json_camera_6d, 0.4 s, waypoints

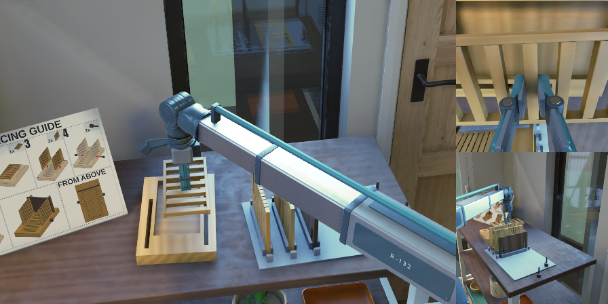R -112 82 1791, 5 82 58, -7 -57 82, 13. Base. Camera 1208, -4 -82 -58
{"arm": {"position": [-0.112, 0.082, 1.791], "rotation": [-0.996, 0.081, -0.033, -0.073, -0.574, 0.816], "gripper": 0.013}, "base": [0.000, 0.000, 0.000]}

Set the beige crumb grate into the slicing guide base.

{"arm": {"position": [-0.134, 0.112, 1.815], "rotation": [-0.997, 0.076, -0.034, -0.071, -0.576, 0.814], "gripper": 0.000}, "base": [0.000, 0.000, 0.000]}
